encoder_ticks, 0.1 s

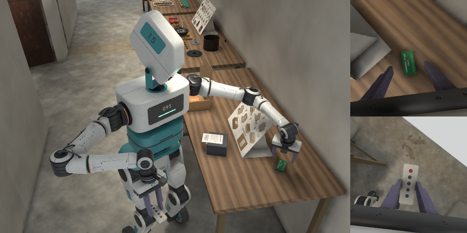R joints 97 65 -93 122 -94 86 -122, 423 -270 982, 17 0 -98, 0 -100 0, 39. L joints 74 49 -75 68 -116 102 -51, 518 469 905, -13 31 -94, 92 39 0, 85. Torso joints 386. Base. Camera 1099 -682 2039, -64 49 -60, 61 79 -1
3149,2783,994,3436,978,3025,659,39,2895,2604,1195,2821,731,3209,1473,85,386,0,0,2048

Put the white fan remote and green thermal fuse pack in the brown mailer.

3149,2784,995,3437,979,3025,658,33,2858,2603,1186,2805,722,3161,1472,85,386,0,0,2048
